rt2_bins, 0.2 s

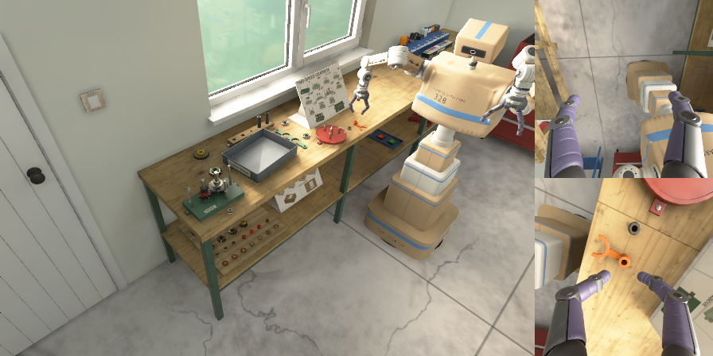R 260 -447 95, -1 0 -100, 35 -94 -1, 39, tips 0 -28 146, 0 28 147. L 329 282 366, 0 0 -100, 0 -100 0, 126, tips 0 75 146, 0 -74 147. Base. Camera 1907 490 1151, -52 -54 -66, -73 69 0

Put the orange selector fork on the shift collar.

0 127 128 115 127 127 128 176 128 128 128 128 128 128 128 128 128 128 128 128 0 128 128 128 128 128 128 128 128 128
